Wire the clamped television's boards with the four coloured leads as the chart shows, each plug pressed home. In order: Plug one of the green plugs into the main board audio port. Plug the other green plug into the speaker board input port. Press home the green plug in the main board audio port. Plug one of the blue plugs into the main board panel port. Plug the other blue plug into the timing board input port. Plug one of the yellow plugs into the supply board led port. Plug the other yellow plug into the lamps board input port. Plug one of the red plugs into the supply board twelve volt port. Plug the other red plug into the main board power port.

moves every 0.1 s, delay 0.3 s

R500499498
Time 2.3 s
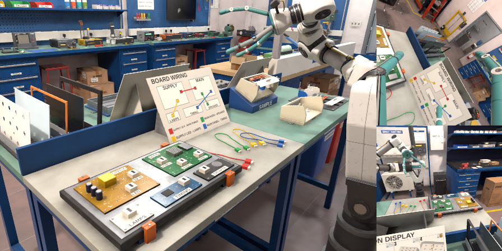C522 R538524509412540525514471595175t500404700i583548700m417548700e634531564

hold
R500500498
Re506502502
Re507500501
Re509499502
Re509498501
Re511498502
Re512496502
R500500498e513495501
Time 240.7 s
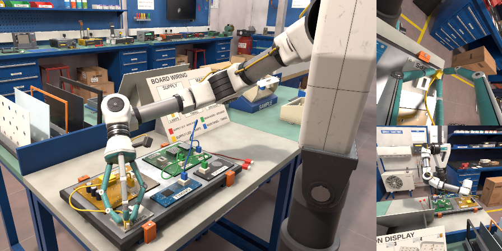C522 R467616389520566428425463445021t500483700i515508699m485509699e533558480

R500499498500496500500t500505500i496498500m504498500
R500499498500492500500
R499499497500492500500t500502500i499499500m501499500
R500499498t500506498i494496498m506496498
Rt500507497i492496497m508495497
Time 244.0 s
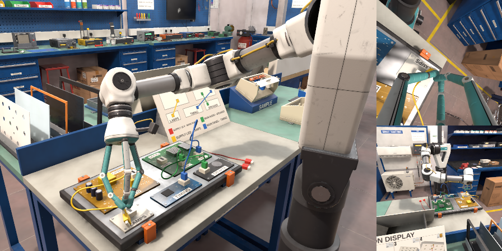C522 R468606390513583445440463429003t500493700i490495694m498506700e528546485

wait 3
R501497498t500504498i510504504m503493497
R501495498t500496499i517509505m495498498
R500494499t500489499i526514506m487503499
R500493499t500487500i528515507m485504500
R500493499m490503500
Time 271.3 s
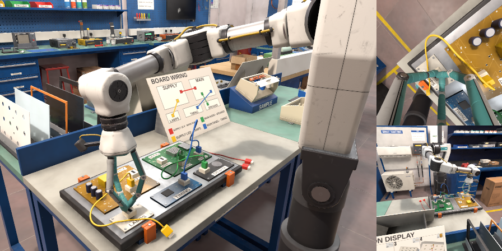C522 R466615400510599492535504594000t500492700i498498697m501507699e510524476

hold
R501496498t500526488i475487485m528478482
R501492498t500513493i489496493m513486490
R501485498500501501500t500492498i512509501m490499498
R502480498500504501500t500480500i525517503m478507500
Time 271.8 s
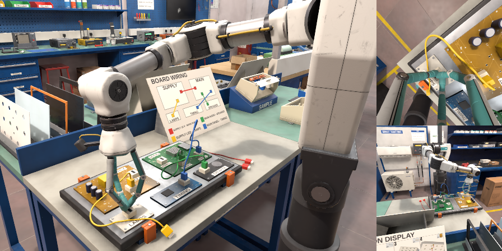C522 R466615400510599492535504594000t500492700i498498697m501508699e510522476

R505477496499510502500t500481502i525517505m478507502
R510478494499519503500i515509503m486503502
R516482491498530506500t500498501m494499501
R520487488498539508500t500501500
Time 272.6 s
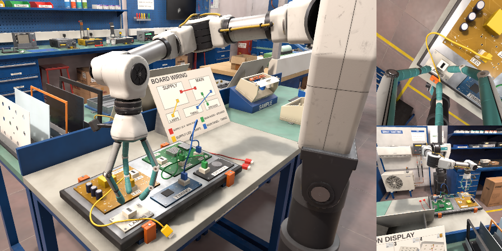C522 R470605397498599488565510575041t500473700i523515700m477513700e513517481

R526499485504551509500i499499500
R526501487506551508500
R525504489507551507500
R524505490508551507500e477517455
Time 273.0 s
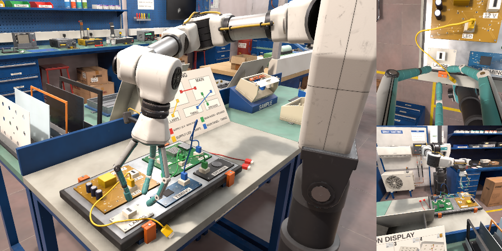C522 R477603393482598496593519531040t500473700i523514700m477513700e512516481

R523507491509551506500e479520453
R521509491510551505500e476506447
R516512492511551503500e475490445
R510514493512551501500e477484446
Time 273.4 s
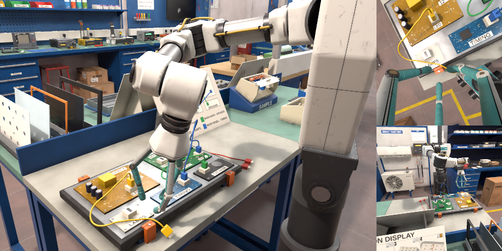C522 R485604391477596515594526477039t500474700i522513700m477513700e506520469

R504516495512551500500e485497455
R501517496511550499500
R499519497509545498500
R499520498507538498500
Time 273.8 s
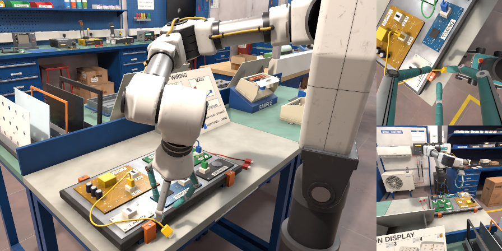C522 R491608390489592537567535434039t500474700i522513700m477513700e498520452

R499520498505526498500
R500518498503516499500
R500514499
R501510499500504500500
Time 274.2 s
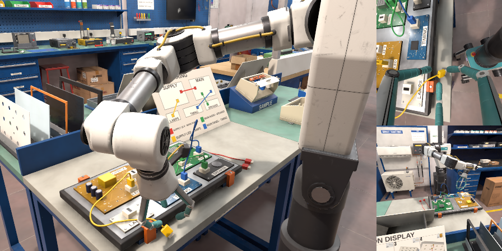C522 R492614390512588546529542414039t500474700i522513700m477513700e497526442

R501505499500501500500
hold
hold
hold
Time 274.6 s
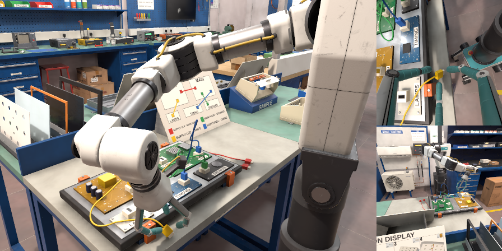C522 R492619390517587547520543412039t500474700i522513700m477513700e497530440

R501502500
R501506501
R501510502
R502514502
R502514502
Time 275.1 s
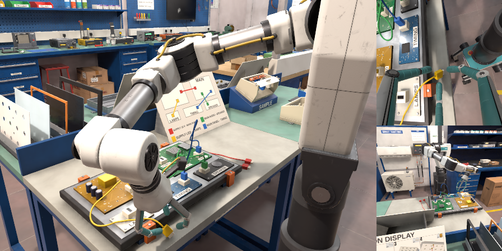C522 R492619390517587547520543412039t500474700i522513700m477513700e498531440

R502513501
R502510502
R503507502
R504504503
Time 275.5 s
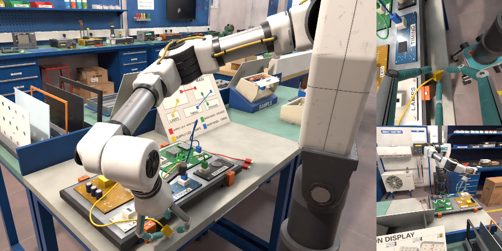C522 R493624391517587547520543412039t500474700i522513700m477513700e498533440

R505501503
R505500504
R505499503
R504499503
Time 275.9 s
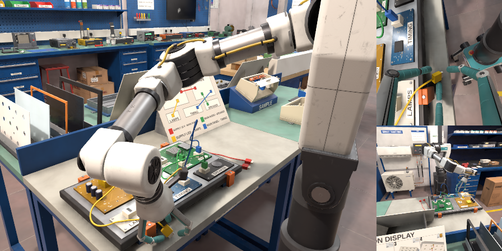C522 R493627392517587547520543412039t500474700i522513700m477513700e499534441

R504499502
hold
hold
hold
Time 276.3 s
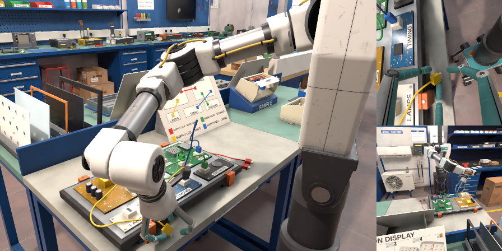C522 R495627393517587547520543412039t500474700i522513700m477513700e499534442

hold
hold
R499499499499501500500t500502500i498499500m502499500
R497500499498502499500t500503499i496497499m504498499
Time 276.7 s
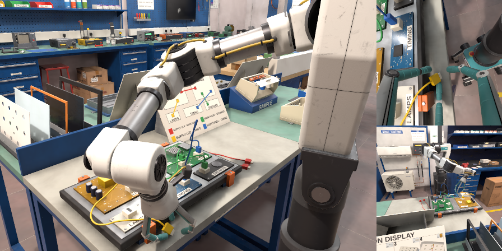C522 R495627394517587547520543412039t500474700i522513700m477513700e499534442

R495500499497503498500t500513496i484491495m516491495
R494500499496503497500t500502499i497498499m503499499
R494499499496504497500t500510498i487493496m513493496
R495498500496504497500t500497502i507504502m495501502
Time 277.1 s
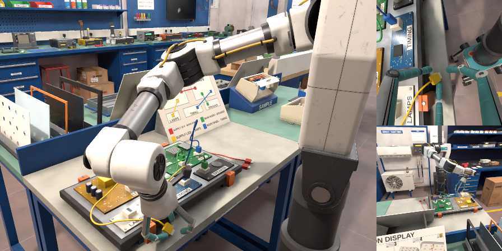C522 R495627394518587546520542412035t500476699i520512700m479512699e499534443

R496498500496503497500t500497502i507504502m493502502
R497498501497503498500t500496502i509505503m492501503
Rt500499501m497501501
R500499499499501499500t500501500m501500500
